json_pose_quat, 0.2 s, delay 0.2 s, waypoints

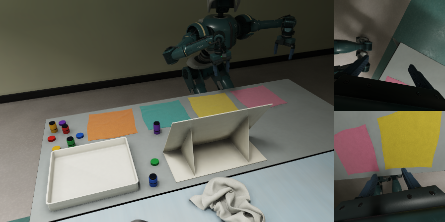R 405 -292 180, 4 16 -99, -22 -96 -17, 66. L 399 250 170, -1 0 -100, 100 0 -1, 110. Base. Camera 1470 -1294 807, -73 43 -53, 52 86 -2
{"right": {"position": [0.405, -0.292, 0.180], "rotation": [0.083, -0.990, 0.111, -0.013], "gripper": 0.066}, "left": {"position": [0.399, 0.250, 0.170], "rotation": [0.003, -0.709, -0.705, 0.001], "gripper": 0.110}, "base": [0.000, 0.000, 0.000]}

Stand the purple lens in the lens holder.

{"right": {"position": [0.382, -0.297, 0.169], "rotation": [0.003, -0.992, 0.124, 0.003]}, "left": {"rotation": [0.004, -0.707, -0.707, 0.000]}}
